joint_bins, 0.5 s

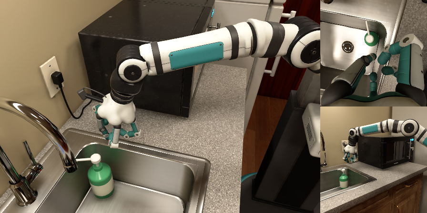R joints 66 48 51 -2 61 158, 367 -719 260, 11 -32 -94, -71 64 -30, 20, tips 0 0 146, 26 -9 108, 16 22 109, -16 22 108, -26 -9 108. Torso joints 594. Camera 801 -432 781, -74 -22 -64, -29 96 0

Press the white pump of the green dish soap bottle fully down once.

128 135 118 127 129 128 32 128 128 128 128 128 128 128 128 128 128 128 128 128 128 128 128
